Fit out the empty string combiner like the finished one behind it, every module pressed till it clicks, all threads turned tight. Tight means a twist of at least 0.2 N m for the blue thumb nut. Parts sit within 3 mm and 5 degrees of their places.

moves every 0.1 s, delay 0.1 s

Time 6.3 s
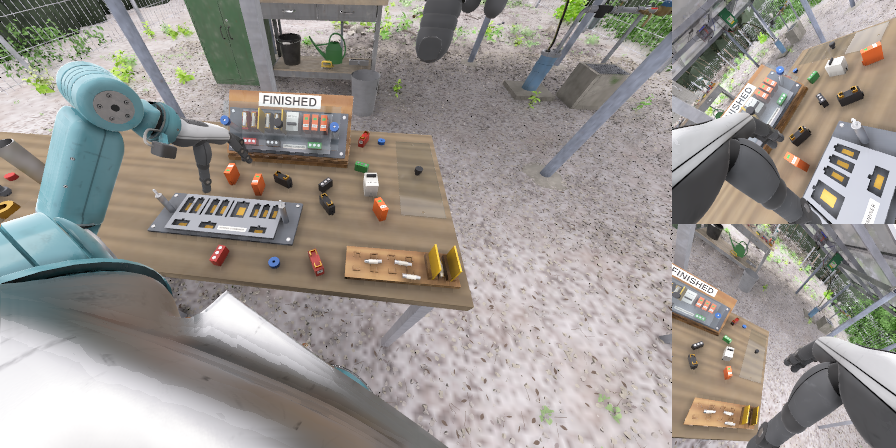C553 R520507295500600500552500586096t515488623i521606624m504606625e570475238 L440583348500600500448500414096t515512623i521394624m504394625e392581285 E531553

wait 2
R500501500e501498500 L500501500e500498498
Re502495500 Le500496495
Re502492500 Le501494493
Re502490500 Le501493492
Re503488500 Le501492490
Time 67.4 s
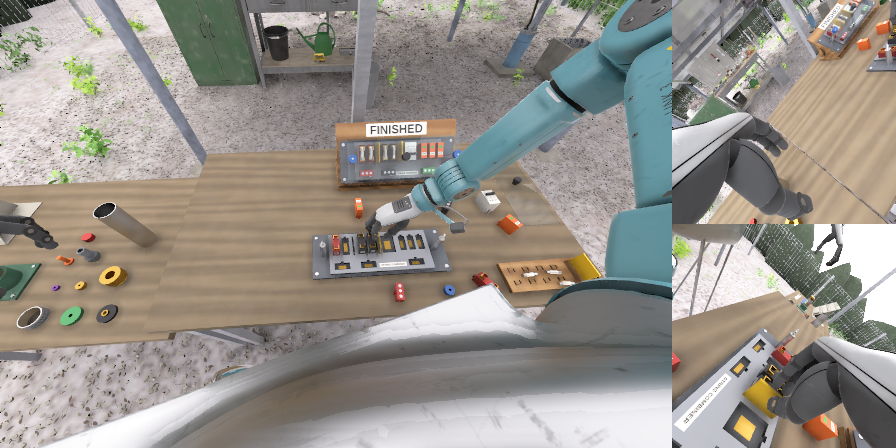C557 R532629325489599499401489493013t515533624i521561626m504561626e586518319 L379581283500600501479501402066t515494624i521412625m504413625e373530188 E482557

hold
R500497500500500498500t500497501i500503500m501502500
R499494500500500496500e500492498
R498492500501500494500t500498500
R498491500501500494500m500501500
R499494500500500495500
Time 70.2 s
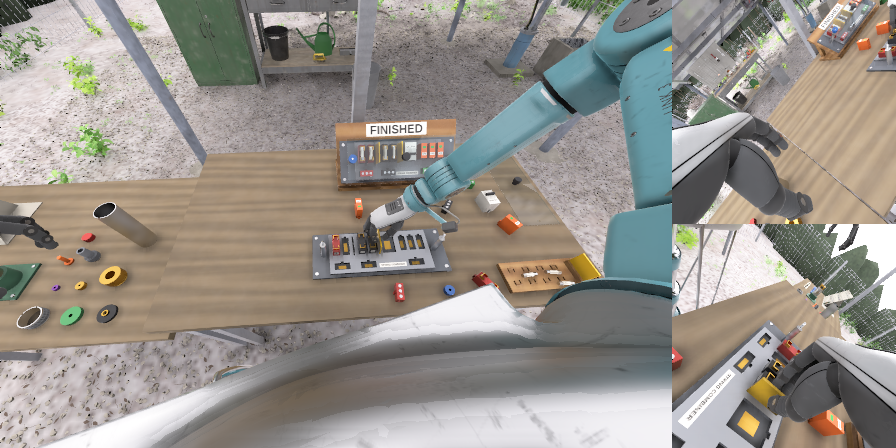C557 R531631325500600499400500494008t515535624i521557626m504558626e586520320 L379581283500600501479501402066t515494624i521412625m504413625e373530188 E482557

Rt500503499i500498499m500498499
Rt501512496i499491497m500495499
Rt503522490i499483493m500493497
Rt503523489i499483492
Rt502519492i498487494
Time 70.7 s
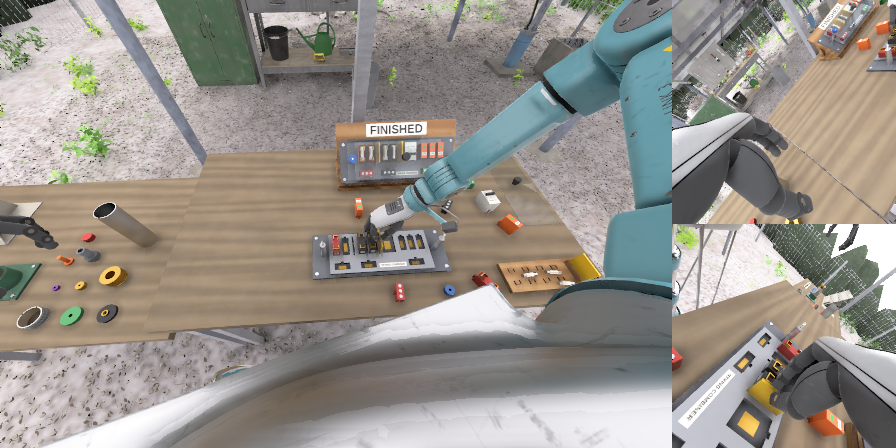C557 R531631325500600499400500494000t516540623i522553625m504554624e586520320 L379581283500600501479501402066t515494624i521412625m504413625e373530188 E482557

Rt500514495i494491496m500497499
Rt500507498i497495498m500498500
Rt501500500i502499500m500499500
Rt501499500i503500500m500501500
Rt501499499i502501499m500502499
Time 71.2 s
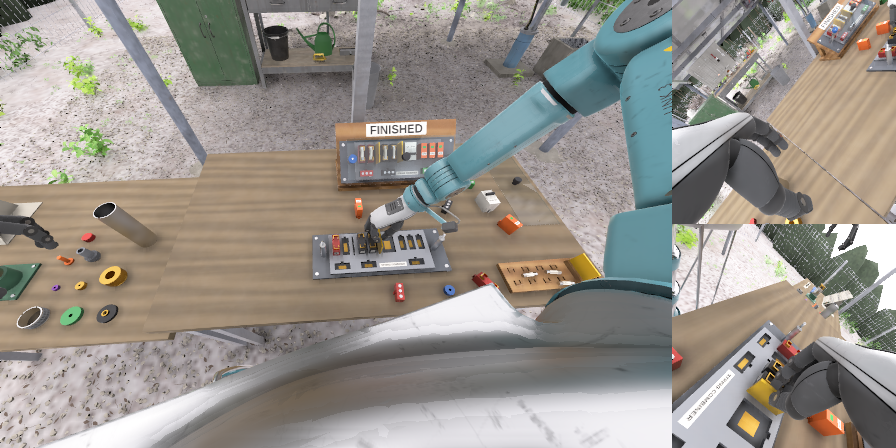C557 R531631325500600500400500494000t516538624i524553625m504554625e586520320 L379581283500600501479501402066t515494624i521412625m504413625e373530188 E482557

Rt500499499i502502499m500503499
Rt500498500i502503500m500503500
Rt500498500i501504500
Ri499504501m500502501
Rt499498501i498503501m500502501
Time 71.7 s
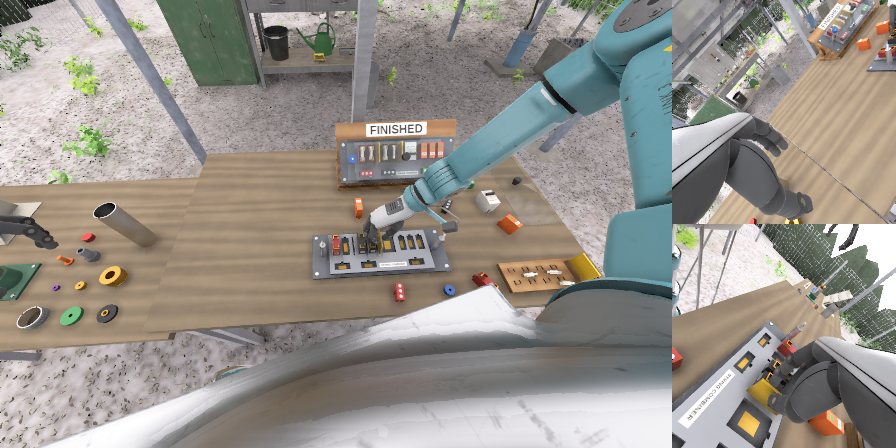C557 R531631325500600499400500494006t516536623i527557624m504558624e586520320 L379581283500600501479501402066t515494624i521412625m504413625e373530188 E482557

Ri497502501m500502501
Ri497501500
Rt499499500i497501500m500501500
R500498500i497501500
R500496500
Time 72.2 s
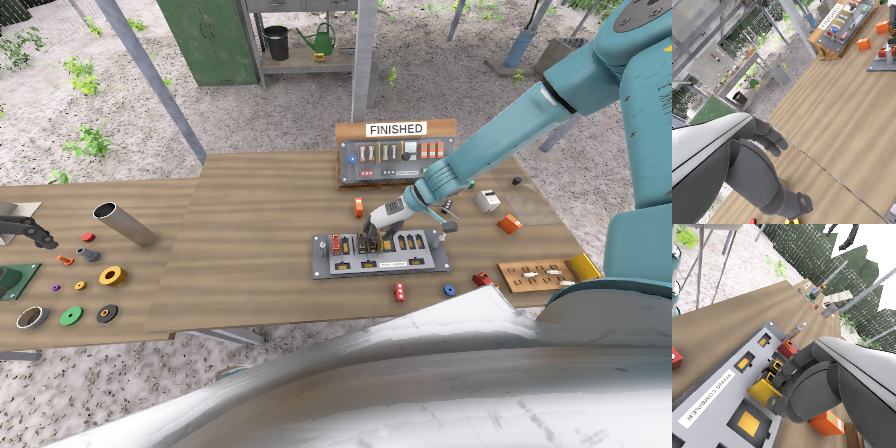C557 R531631325500600499400500494011t516533624i523560625m504560625e586520320 L379581283500600501479501402066t515494624i521412625m504413625e373530188 E482557

R500494500
R500493500
R500494500
R500497500
hold
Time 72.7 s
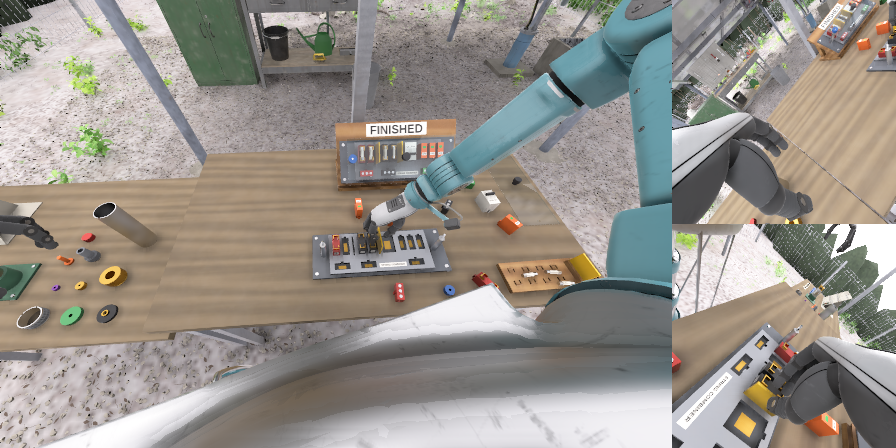C557 R531628325500600500400500494013t515533624i521561625m504560625e585517319 L379581283500600501479501402066t515494624i521412625m504413625e373530188 E482557

hold
hold
hold
R507491497500503500500t500497500i500503500m500504500
R516483493501507500500t500491500i500509500m500509500
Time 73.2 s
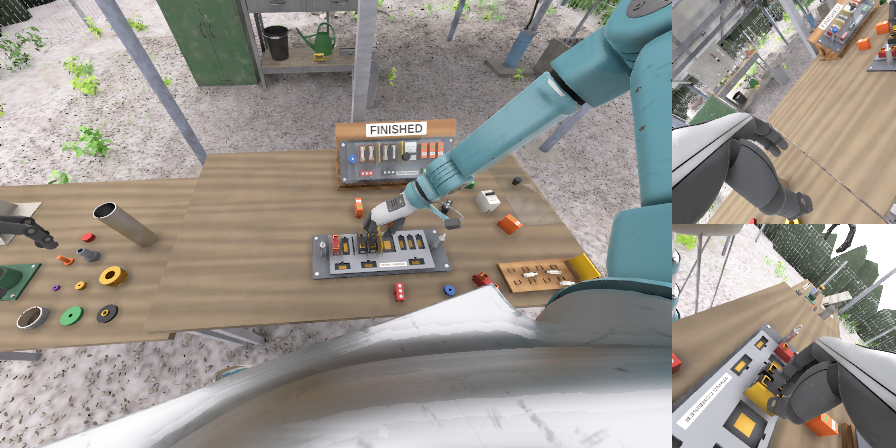C557 R531628325500600499400500494013t515533624i521561625m504560625e585516319 L379581283500600501479501402066t515494624i521412625m504413625e373530188 E482557

R532482486501514500500t500486500i500514500m500514500
R545487481500520500500t500483500i500516500m500516500
R544493481499520501500t500482500i500517500m500517500
R537497483499517500500t500482500i500517500m500518500
R533499485500515499500i500512500
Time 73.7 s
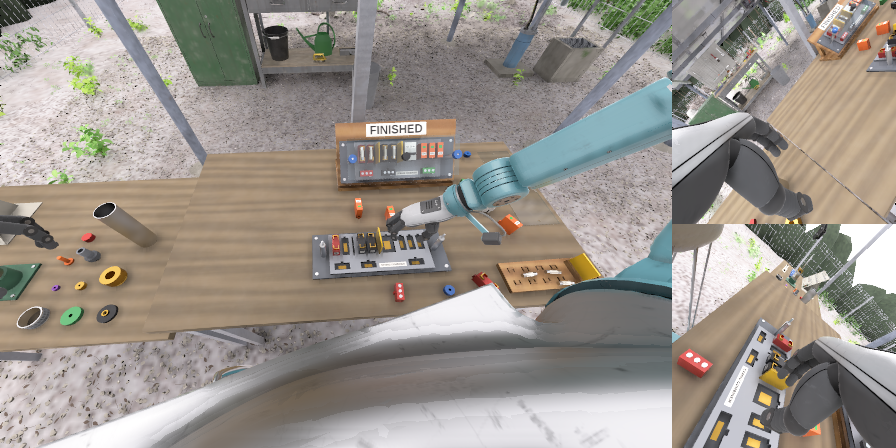C557 R548621318499600500402499520051t515514624i521580626m504580625e611515301 L379581283500600501479501402066t515494624i521412625m504413625e373530188 E482557

R531500486500514499500
R529501487500513500500
R528501488500513500500
R528500488499513499500
R529500487499513499500
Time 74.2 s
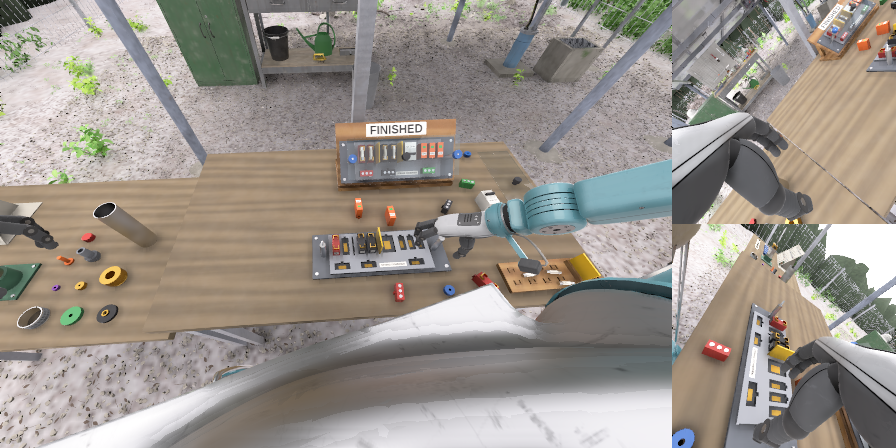C557 R564621311499600501410499544075t515501624i521592626m504592625e626518279 L379581283500600501479501402066t515494624i521412625m504413625e373530188 E482557

R532501486500514499500
R533502485500515500500
R538504483500518500500
R546508480500521500500
R544514480500520500500
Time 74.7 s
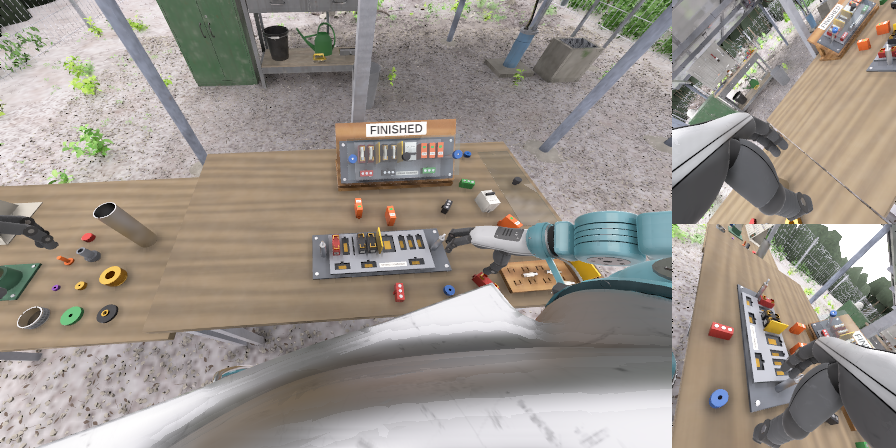C557 R581621304499600501425499567075t515501624i521592626m504592625e631517257 L379581283500600501479501402066t515494624i521412625m504413625e373530188 E482557

R535520483499516500500
R522521489499511500500
R511518495499506499500
R504511498
hold
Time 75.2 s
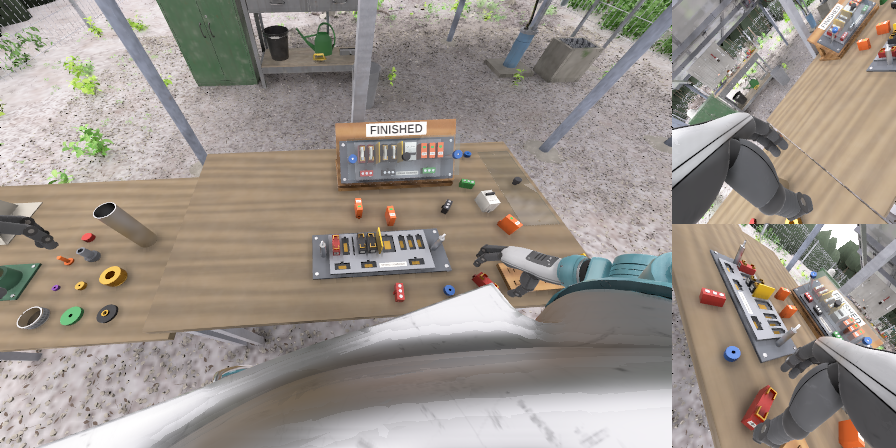C557 R597630296499600501445499583075t515501624i521592626m504592625e632525240 L379581283500600501479501402066t515494624i521412625m504413625e373530188 E482557

R500501500500500500500
hold
Rt500502500m501499500
R500504500t500507500i500495500m501494500
R500511500t500512500i500489500m500488500
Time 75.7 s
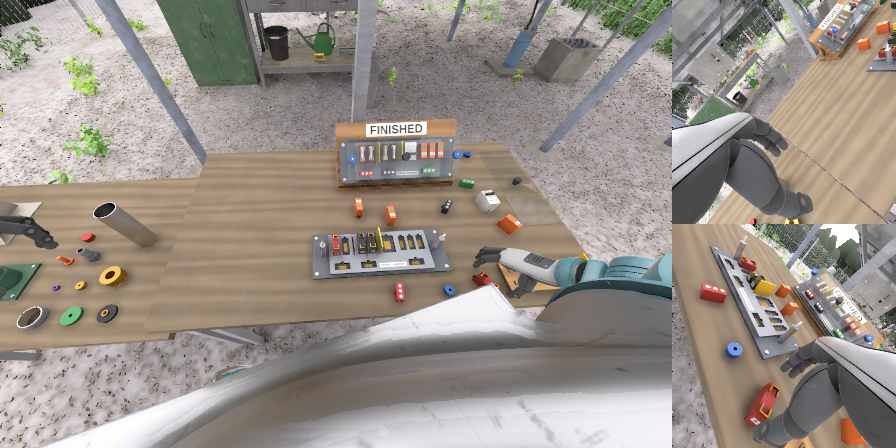C557 R597632296500600500445499584074t515502624i521592626m504592625e633526240 L379581283500600501479501402066t515494624i521412625m504413625e373530188 E482557

R500516500t500513500i500489500m500488500
R501516500t500512500i500489500m500488500
R500513500t500502500i500498500m500499500
R500509500t501505500i500498500m500499500
Rt501508499
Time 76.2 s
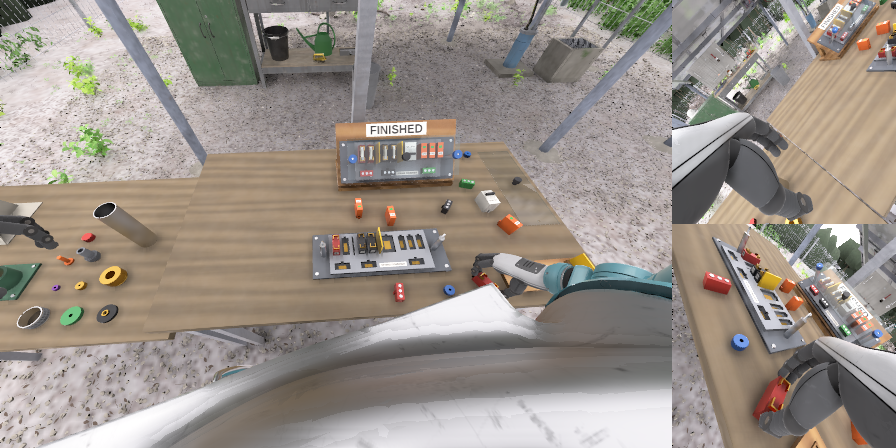C557 R597639296500600500445499584051t515513624i521580626m504580625e633533240 L379581283500600501479501402066t515494624i521412625m504413625e373530188 E482557

Rt501509499i500495499m500497499
R500501500t500510499i500494499m500496499
Rt500511499i500493499m500495499
Rt500512498i500493499
Rt501513498i500492499m500495499
Rt501514498m500494499
R500496500t501515498i500491499
R500489500t501516498i500490499
R499476502500501500500t501518498m500493499
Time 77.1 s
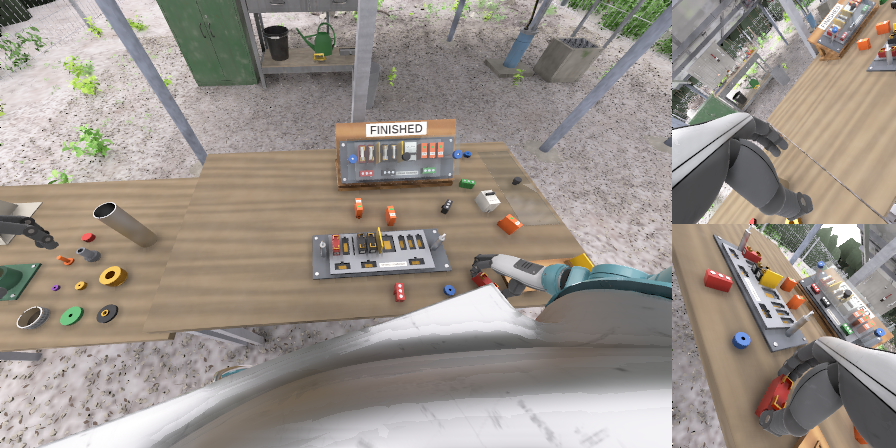C557 R597639296500600500445500584049t515515624i521579625m504579625e633534240 L379581283500600501479501402066t515494624i521412625m504413625e373530188 E482557

R497463504500502500500t501519497i499489499
R492453512500503500500
R485449523500504500500t501520496i499487498m500492498
R477456535500505500500t501521496i500486498
R470469544500506500500t501522496m500491499
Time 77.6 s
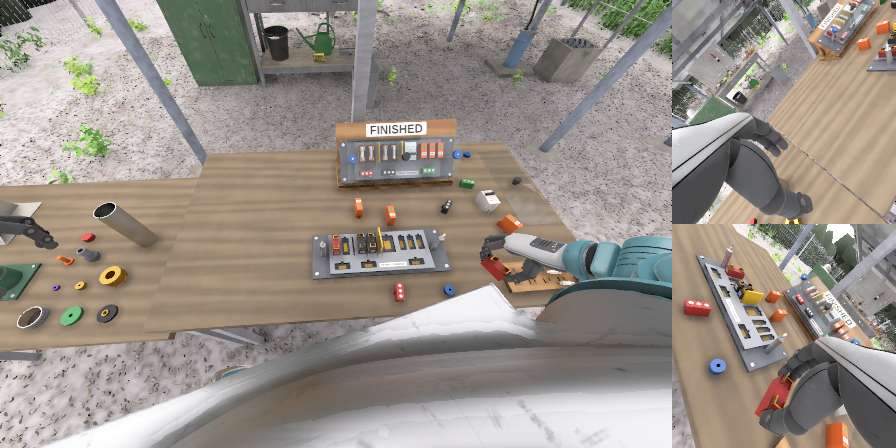C557 R594619302500600500449500586048t515516624i521579625m504579625e631517241 L379581283500600501479501402066t515494624i521412625m504413625e373530188 E482557

R466482550500507500500t501523495i500485497m501491498
R465491554501508500500t501524495
R463496554501508500500t501526495i499484498m500490498
R461499553501508500500
R455500546501508500500t502528494i499483497
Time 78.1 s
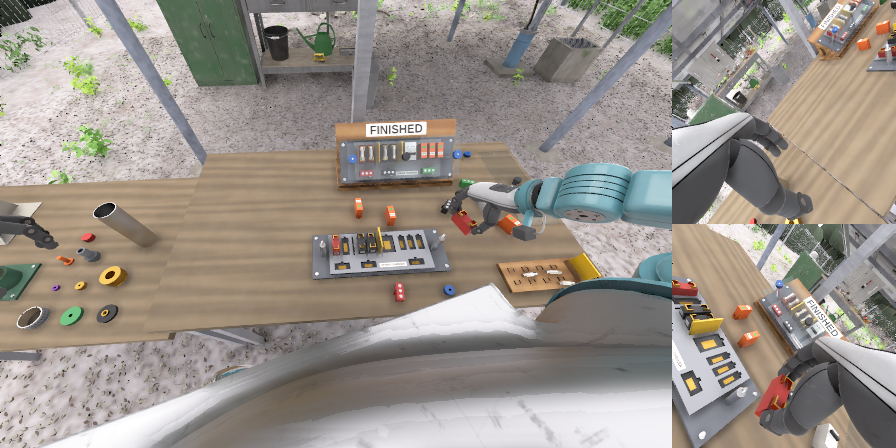C557 R576610327500600499460500592048t515515624i521579625m504579625e633528261 L379581283500600501479501402066t515494624i521412625m504413625e373530188 E482557

R448499537501508500500
R442499522501508500500t502529492i500481496m501489497
R439500506500508500500t502531492m501488497
R438500491501507500500
R439500480501507500500t502532491i499479496e457524547
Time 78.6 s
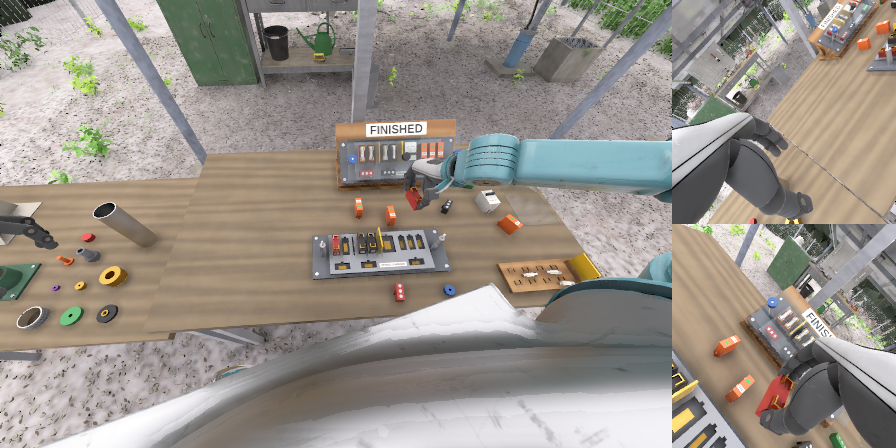C557 R548610343500600499474500597048t515516624i521579625m504579625e621545292 L379581283500600501479501402066t515494624i521412625m504413625e373530188 E482557

R441503473500508500500t503534491
R443508471500508500500
R448519472500507500500t503535490i500478495m500487497
R454532475500506500500
R466540481500505500500e456533506
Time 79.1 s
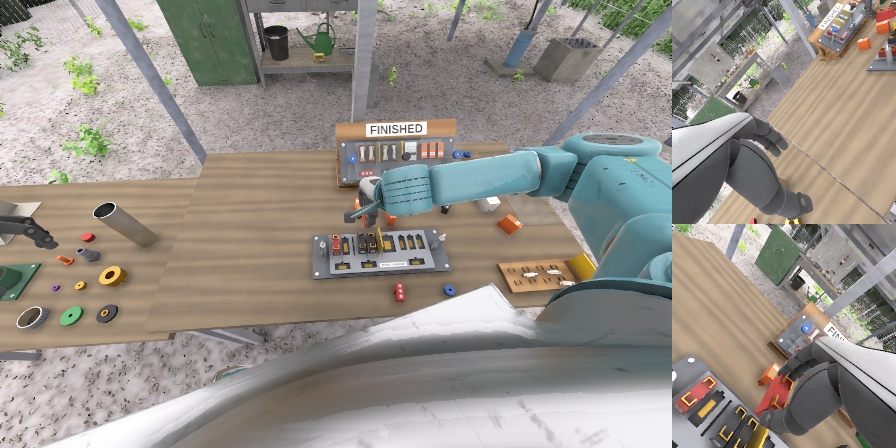C557 R518614330500600500488500599048t515516624i521579625m504579625e594561313 L379581283500600501479501402066t515494624i521412625m504413625e373530188 E482557

R481542488500503500500e473525498
R492534495e488517495
R498523498e496510496
R500512500500500500500
hold
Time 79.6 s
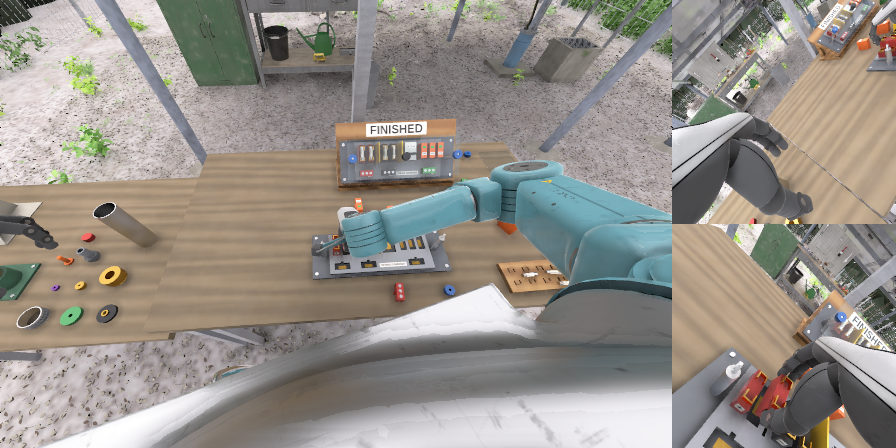C557 R508632324500600500493500600047t515516624i521578625m504579625e581573313 L379581283500600501479501402066t515494624i521412625m504413625e373530188 E482557

hold
hold
R500500499
R499501498
R499502498
R500503499
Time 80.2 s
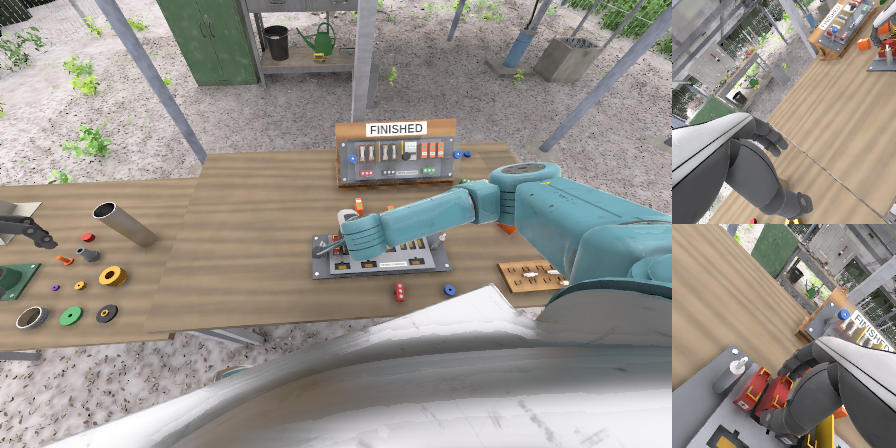C557 R507633324500600500493500600047t515516624i521578625m504579625e581573313 L379581283500600501479501402066t515494624i521412625m504413625e373530188 E482557

R500504500
R500504500
R500505500
R500505500
hold
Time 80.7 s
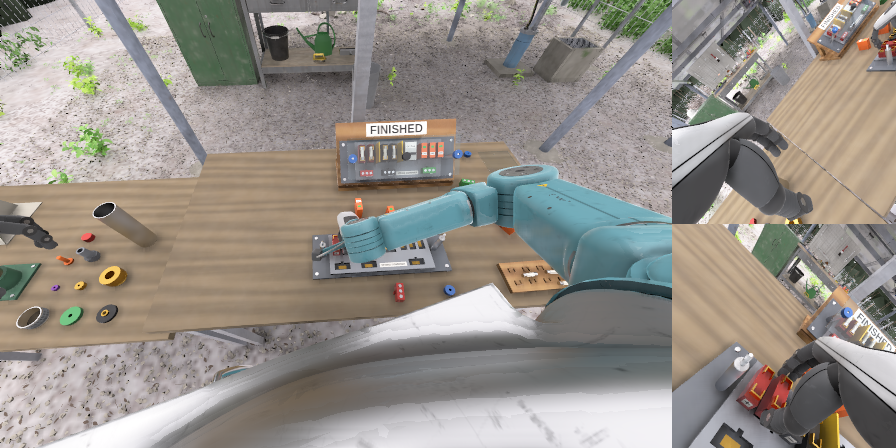C557 R507635324500600500493500600047t515516624i521578625m504579625e580574312 L379581283500600501479501402066t515494624i521412625m504413625e373530188 E482557

hold
hold
R501505500t505546483i499471492m500483496
R501508500t506549481i499469491m500482495
R501510501t506549480
R501512501t505548481
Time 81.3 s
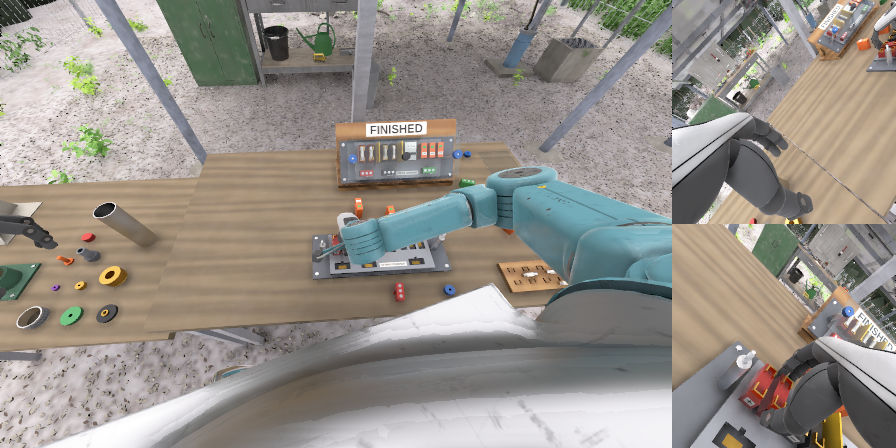C557 R507636324499600501493499600047t515516624i521578625m504578625e580575312 L379581283500600501479501402066t515494624i521412625m504413625e373530188 E482557

R501515501t505546483i499471492m501484496
R502516500t504543485i499473493m501486497
R502515500t504541487i499476494m500487497
Rt504538489i500478495m500488498
Rt504536490i500479496m500489498
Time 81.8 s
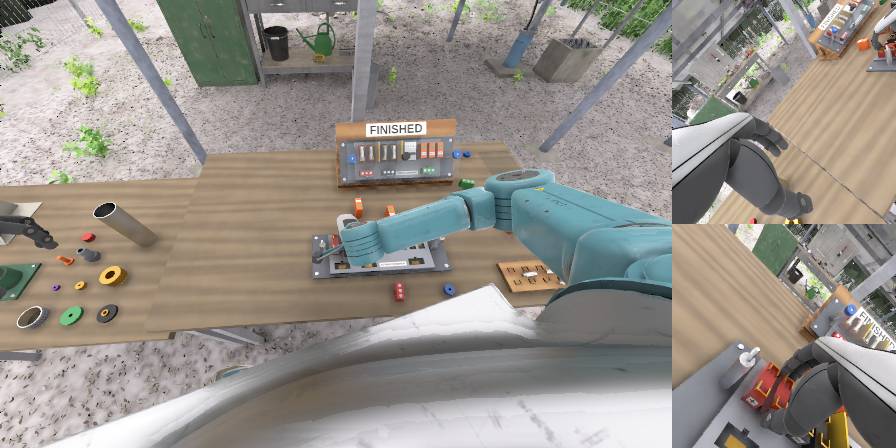C557 R507638324499600501493499600047t514515624i520577625m504578624e580576312 L379581283500600501479501402066t515494624i521412625m504413625e373530188 E482557

hold
R502511499t503527494i500485497m501492498
R502506499t501510499i500495499m500497499
R502500499t500499500i500501500m500501500
R501499500499500499500i500501500
R501499500t500499500i500501500m500501500
R501495499t500498500i500502500m500502500
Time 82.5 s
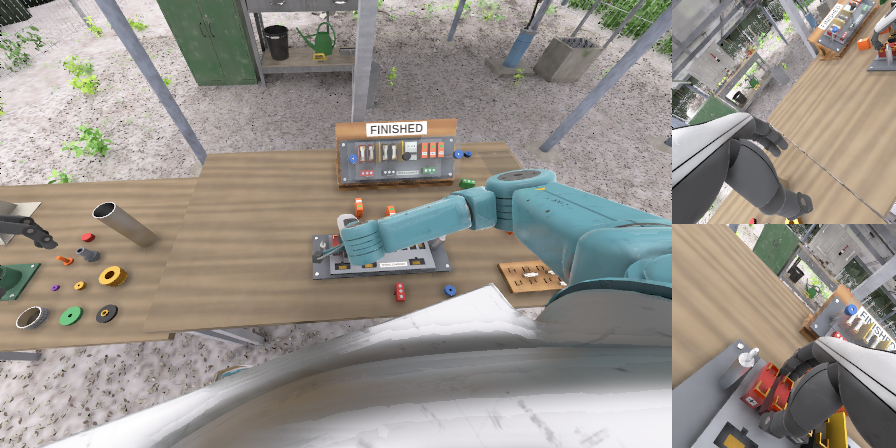C557 R507637323500600500493500600051t514512624i521579625m504579624e580576311 L379581283500600501479501402066t515494624i521412625m504413625e373530187 E482557

R501490500t500494499i500505500m500506500
R500486500t500491500i500511501m500511501e500492504
R499486500t501494500i500509500m500509500e499491505
R499491500t501498500i500503500m500503500
Rt501501500i500498500m500498500
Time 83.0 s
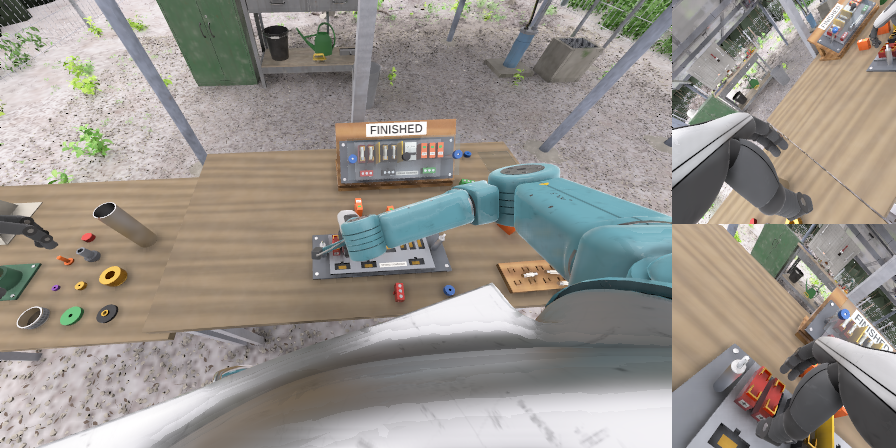C557 R507633324500600500493500600070t514505624i521589626m504590625e580573313 L379581283500600501479501402066t515494624i521412625m504413625e373530188 E482557

hold
hold
R505488501500502500500t500505500i500498500m500497500
R514477504500505500500t500510500i500492500m500492500
R531475510500509500500t500513500i500488500m500488500
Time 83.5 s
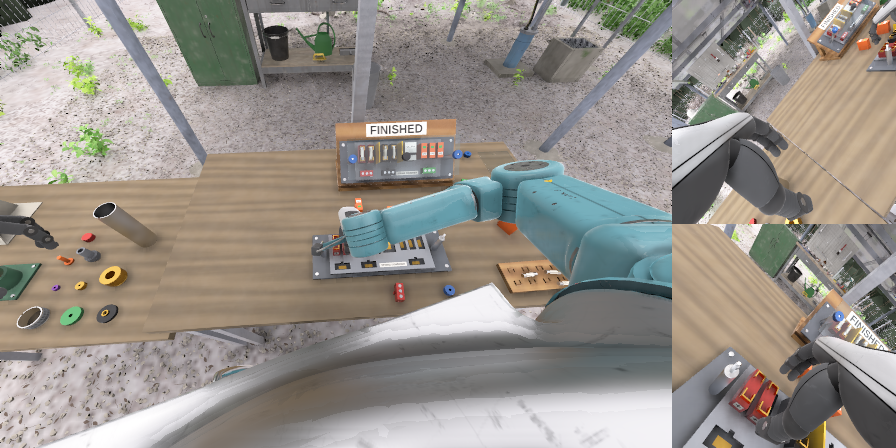C557 R509628324500600500495500600063t515508624i521586625m504586625e581572313 L379581283500600501479501402066t515494624i521412625m504413625e373530188 E482557

R548479516500514500500t500512500i500488500m500488500
R558486519500516500500t500510500i500488500m500488500e545476487
R561493519500517500500t500508500i500494500m500495500
R561498519500518499500t500501500i500494500m500495500
R561500518499518499500t500502500i500497500
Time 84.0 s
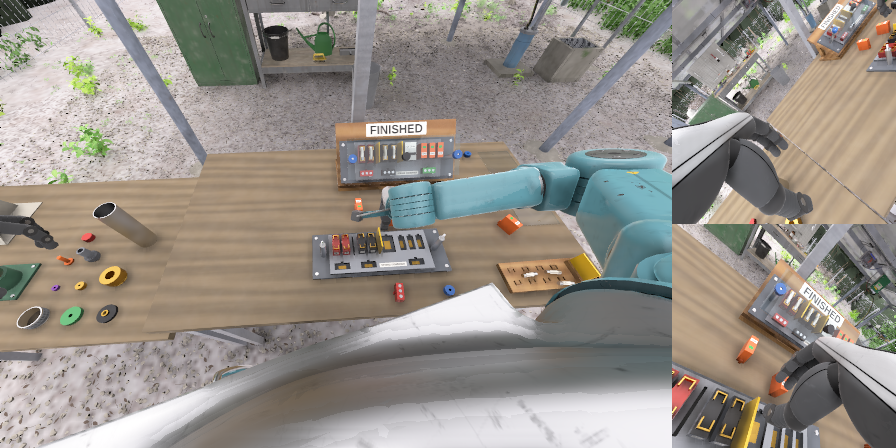C557 R536620333500600500522500598031t516524624i521570626m504571625e601562308 L379581283500600501479501402066t515494624i521412625m504413625e373530188 E482557

R562501515500517500500t500503500i500496499m500499500
R563500511500517500500t501521495i499486496m501494498
R563500505500518500500t500501500i500501500m500499500
R563500500500518500500t501510497i500494498m500495499
R563500494500517499500t499491502i501507502m500502501
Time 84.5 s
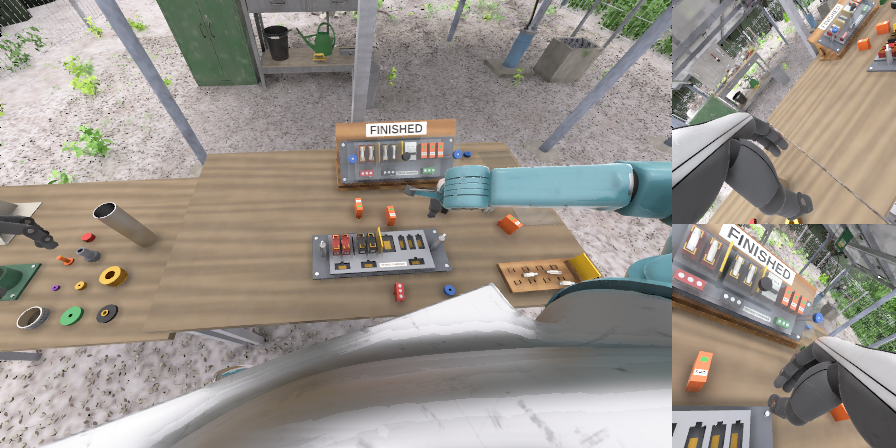C557 R569620338499600500552501586016t516533623i521562624m504566624e620551293 L379581283500600501479501402066t515494624i521412625m504413625e373530188 E482557

R563500488500517499500
R561500482500518500500
R560501478500518500500
R559500476500517499500e511474467
R559500476500517499500
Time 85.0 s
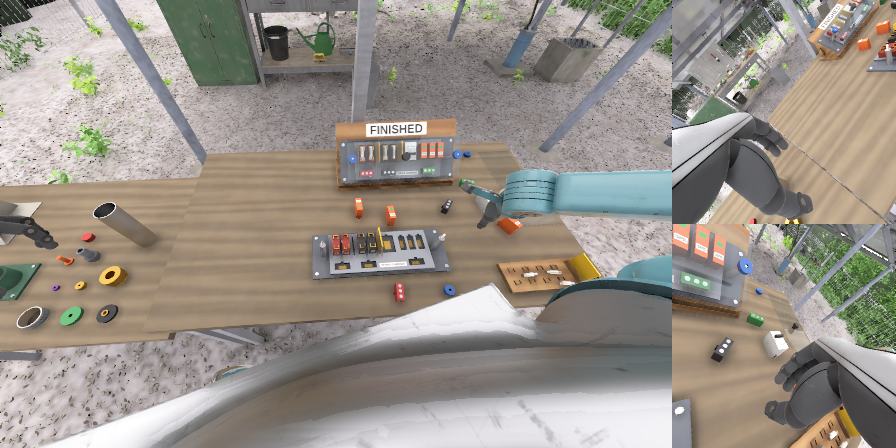C557 R602621330500600500576500565025t515527624i521567626m504567625e630536276 L379581283500600501479501402066t515494624i521412625m504413625e373530188 E482557

R558500475500518500500
R559500475500518500500
R559500475500517500500
R559500475499517500500
R558501475500517499500e500490482
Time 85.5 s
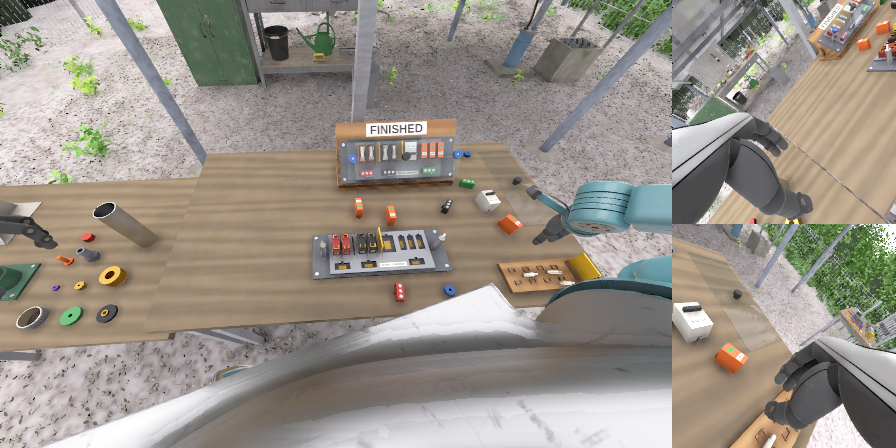C557 R633620317499600500593501538025t515527624i521567626m504567625e632523261 L379581283500600501479501402066t515494624i521412625m504413625e373530188 E482557

R557502476500517499500
R550504479500515500500
R541505483500512500500
R527507489500508499500
R515508493500505499500
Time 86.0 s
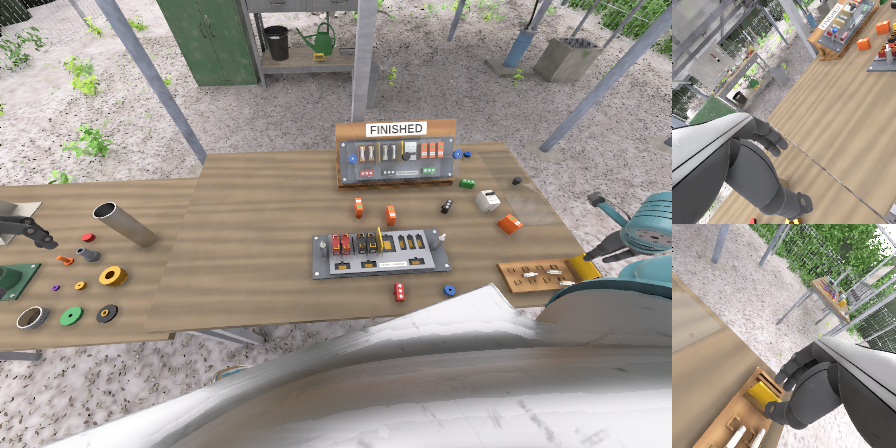C557 R659622306499600500599501512025t515527624i521567626m504567625e632520255 L379581283500600501479501402066t515494624i521412625m504413625e373530188 E482557

R506505497
R502502499
hold
hold
R498505502499500500500t500503500i500497500m500498500
R497510503t500505500i500495500m500495500
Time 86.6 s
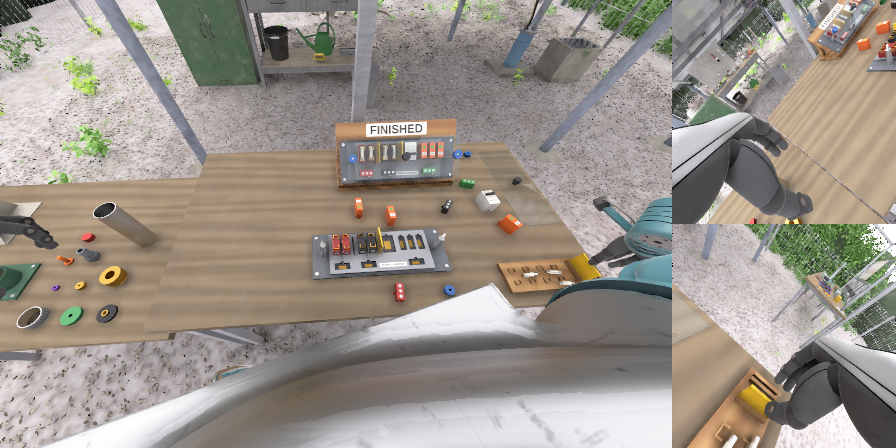C557 R662624305500600500600500509025t515527624i521567626m504567625e632521256 L379581283500600501479501402066t515494624i521412625m504413625e373530188 E482557

R498512502t500502500i500498500m500498500
R499511501t501513496i499491497m500496498
R500508500t500501500i500499500m500498500
R500505500500501500500t501509497i500493498m500497499
Rt502520492i499486495m500493498
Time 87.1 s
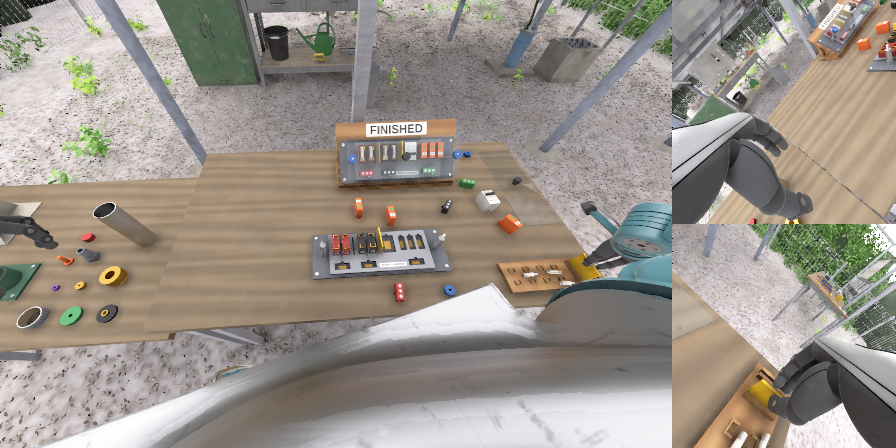C557 R661630306500600499600500509010t515536622i521559624m504562624e633524259 L379581283500600501479501402066t515494624i521412625m504413625e373530188 E482557

R500501500t500496502i500503501m500501501
Rt499490504
Rt499488504i501508502
Rt500499501i500499500m500498500
Rt500506500i500495500m500495500
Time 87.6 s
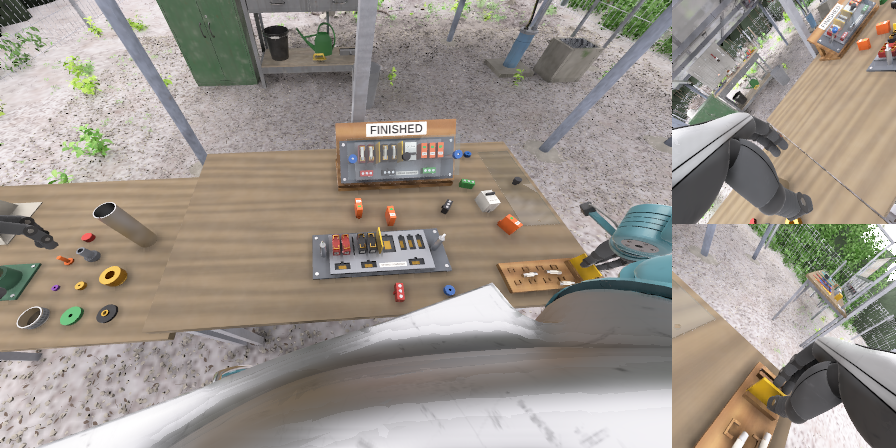C557 R661630306500600499600500508015t515532625i521562625m504562625e633524260 L379581283500600501479501402066t515494624i521412625m504413625e373530188 E482557

Rt500508499
Rt500507500i500495500m500495500
Rt500505500i500495500m500495500
Rt500504500i500495500m500495500
Rt500503499i500499499m500499499
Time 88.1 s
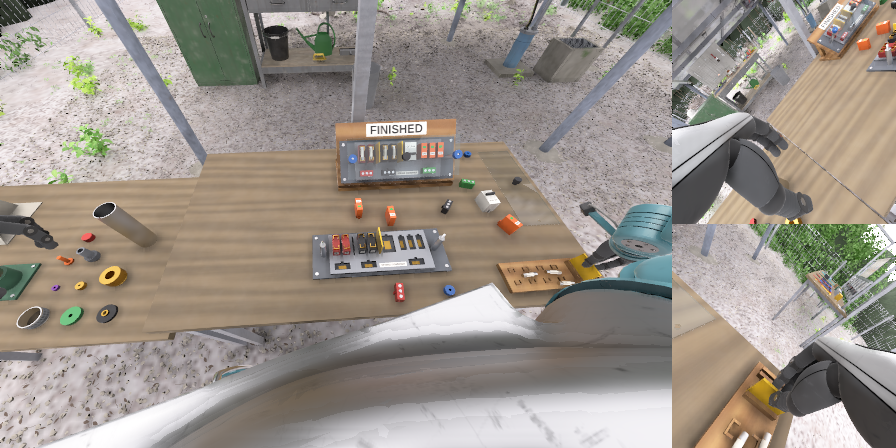C557 R661630306500600499600500508002t515539625i521556626m504556626e633524260 L379581283500600501479501402066t515494624i521412625m504413625e373530188 E482557

Rt503524490i499486494m500493496
Rt506543474i498474485m501487492
Rt510552459i497465476m501481488
R500499500t509550460
R500494500t509550461i497465476m500480488
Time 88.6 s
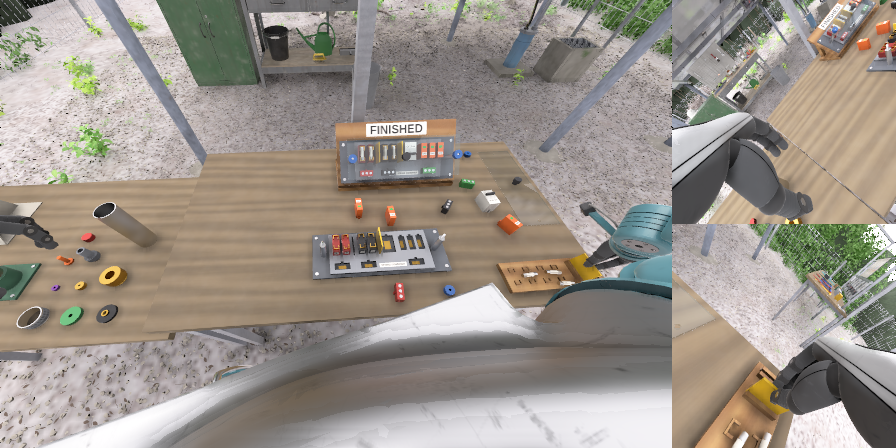C557 R661630306500600499600500508000t515542624i521554625m505555625e633524260 L379581283500600501479501402066t515494624i521412625m504413625e373530188 E482557

R499486500500499500500
R495474503500496500500
R488463507500491500500
R473462515500481499500
R458468524499472499500
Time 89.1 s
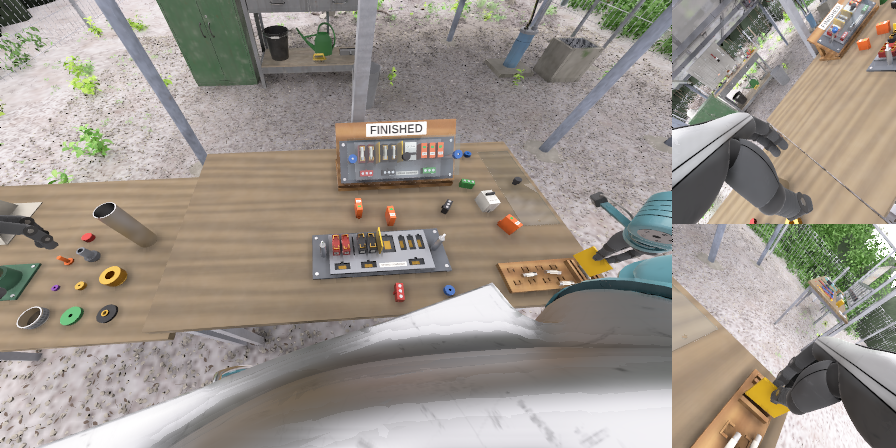C557 R659620307500600499599500514000t515543624i521554625m504555625e632518254 L379581283500600501479501402066t515494624i521412625m504413625e373530188 E482557

R449480530499466499500
R445490533500464499500
R443497533500463499500
R442500533500463499500e503511512
R442501532500463500500
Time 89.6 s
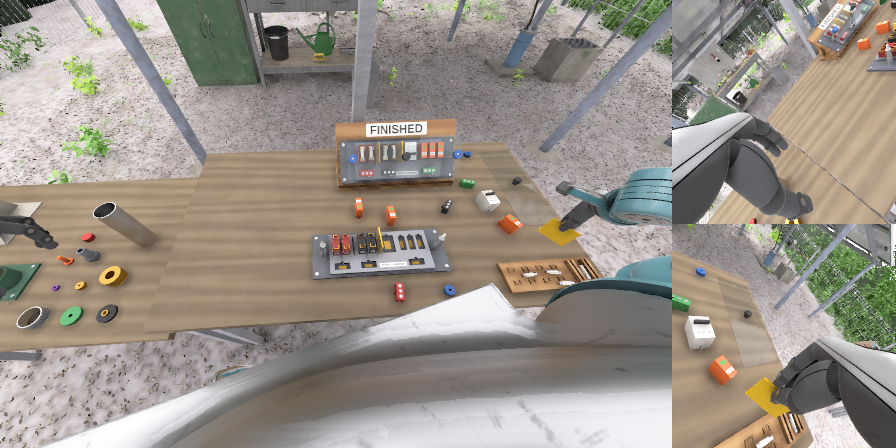C557 R633610322504600499574498568000t515543624i521554625m504555625e631514253 L379581283500600501479501402066t515494624i521412625m504413625e373530188 E482557

R442500532501463500500
R441500528501463499500
R439501523501462499500
R437501516501462500500
R435500509501463500500
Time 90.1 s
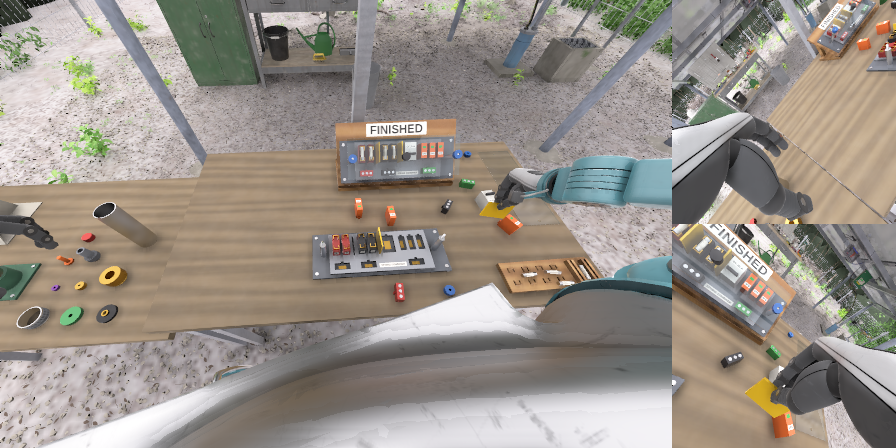C557 R601610338505600503513496599000t515543624i521554625m504555625e632522264 L379581283500600501479501402066t515494624i521412625m504413625e373530188 E482557

R435499501502463500500
R435500495502463500500
R436500489501463500500
R437500485501463500500
R437500483502462501500
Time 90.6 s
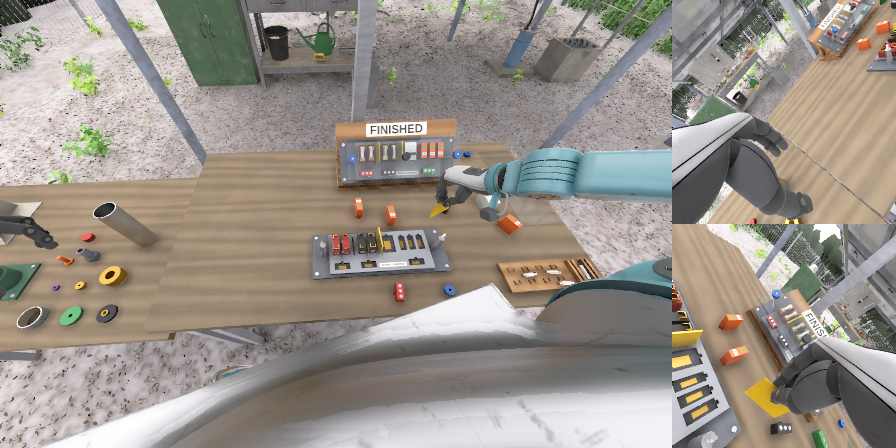C557 R566610338502600508448495585000t515543624i521554625m504555625e630531274 L379581283500600501479501402066t515494624i521412625m504413625e373530188 E482557

R437500483502462501500
R438501483501463501500
R438504483501463501500e476541534
R439512483502463501500
R444521485502466501500
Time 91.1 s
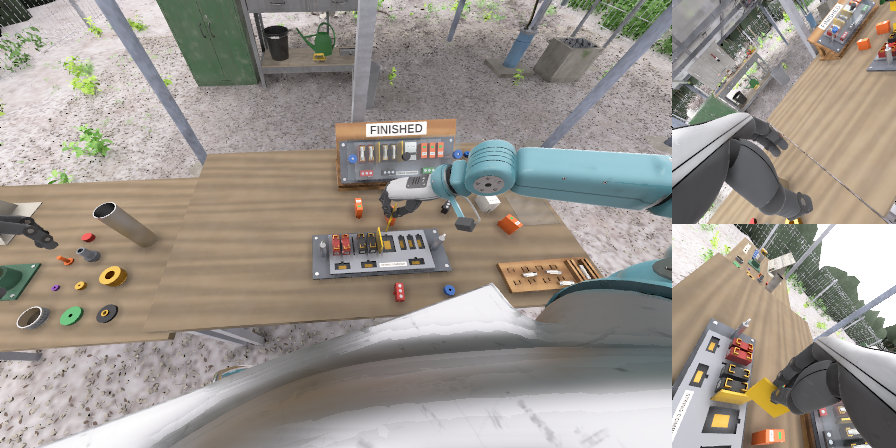C557 R533611328495599509406492533000t515543624i521554625m504555625e622550289 L379581283500600501479501402066t515494624i521412625m504413625e373530188 E482557

R460530488501475501500
R476534493501484501500
R490528497501492501500
R497518498500497500500
R500508500500499500500
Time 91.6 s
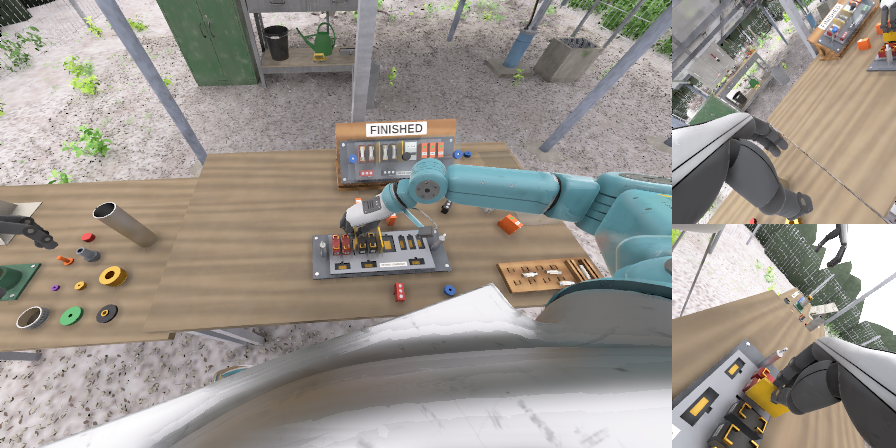C557 R514625323490599508401490493000t515543624i521554625m504555625e608566299 L379581283500600501479501402066t515494624i521412625m504413625e373530188 E482557

hold
hold
hold
R500501499
R501502499501501499500
R501504499
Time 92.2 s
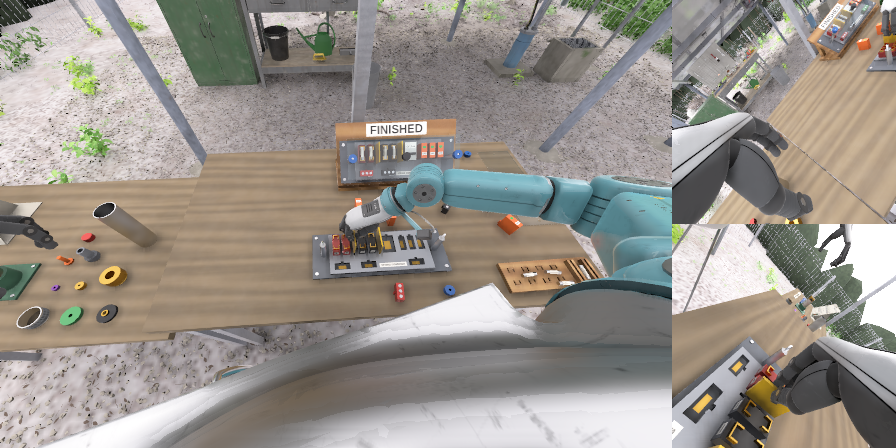C557 R514627323490599508401490492000t515543624i521554625m504555625e608567299 L379581283500600501479501402066t515494624i521412625m504413625e373530188 E482557

R501505499500500499500
R500506499
R500504499
R500502498
R500503500497500500500
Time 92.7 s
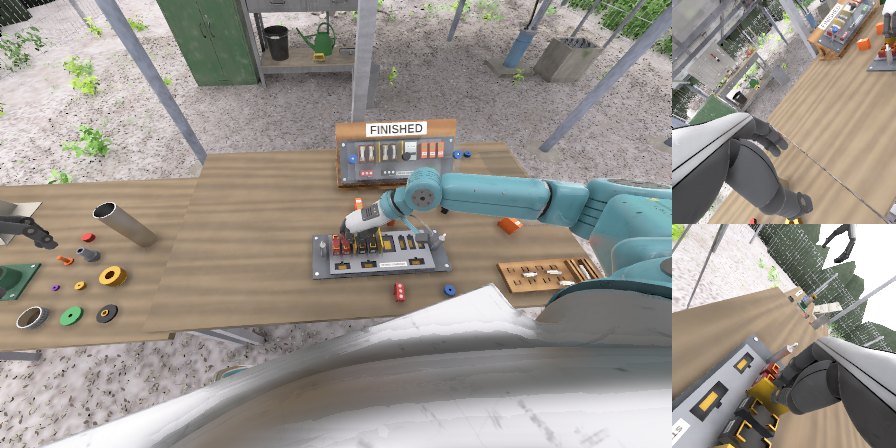C557 R514630322491599508401492493000t515543624i521554625m504555625e608568299 L379581283500600501479501402066t515494624i521412625m504413625e373530188 E482557

R500504503494500500500
R500504504494500500500t509549462i497464476
R500503503496500499500
R500501502497500499500
hold
